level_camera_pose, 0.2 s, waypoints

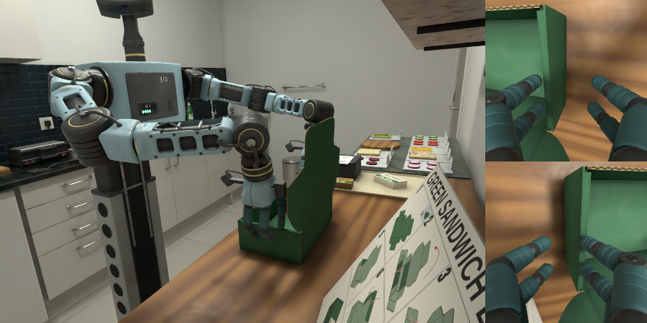R 37 302 580, 12 97 20, 51 -24 83, 31, tips 19 -24 131, 19 23 132, -19 23 132, -19 -24 131. L 184 305 822, -14 97 -22, 50 26 82, 54, tips 18 36 131, 19 -35 132, -19 -35 132, -19 35 131. Base. Camera 1247, -2 25 97, 100 6 0
R509576395512597520551476583031t500500500i500500500m500500500r500500500 L546576456486597478550526582054t500500500i500500500m500500500r500500500 B500500500

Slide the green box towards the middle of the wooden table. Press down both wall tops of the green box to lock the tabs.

R507565395513597520551476583030i500499501m500499500 L545566455487597479551524583064t500502500i500493500m500493500r500503500
